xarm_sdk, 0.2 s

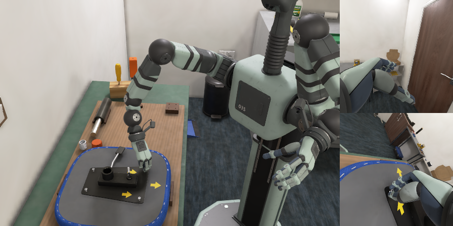R 470 -188 87, 3 -2 -100, 18 98 -1, 4, tips 12 30 105, 20 46 105, 5 47 105, -8 35 50. L 433 310 469, 75 -47 -47, -61 -76 -23, 81, tips 13 10 103, 18 -89 104, 3 -89 105, -11 -90 102. Base. Camera 944 594 992, -49 -65 -58, -81 59 2
right.set_servo_cartesian([469.8, -188.2, 86.5, -179.1, 1.8, 169.5])
right.set_gripper_position(38)
right.move_thumb(11.9, 30.4, 104.7)
right.move_index(19.6, 46.3, 105.4)
right.move_middle(5.2, 46.7, 105.2)
right.move_ring(-8.2, 34.7, 49.9)
left.set_servo_cartesian([433.4, 309.9, 469.1, -154.3, -58.3, -61.4])
left.set_gripper_position(850)
left.move_thumb(12.6, 10.3, 103.3)
left.move_index(17.8, -89.0, 104.3)
left.move_middle(3.3, -89.5, 105.3)
left.move_ring(-10.6, -90.1, 102.1)
base.move(0.0, 0.0, 0.0)

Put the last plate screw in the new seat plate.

right.set_servo_cartesian([470.0, -187.3, 86.4, -179.1, 1.7, 169.5])
right.set_gripper_position(61)
right.move_thumb(12.0, 28.9, 104.9)
right.move_index(19.7, 47.0, 105.3)
right.move_middle(5.7, 47.7, 105.4)
right.move_ring(-8.2, 34.7, 50.9)
left.set_servo_cartesian([433.6, 310.0, 469.0, -154.2, -58.3, -61.4])
base.move(-0.1, -0.1, 0.0)
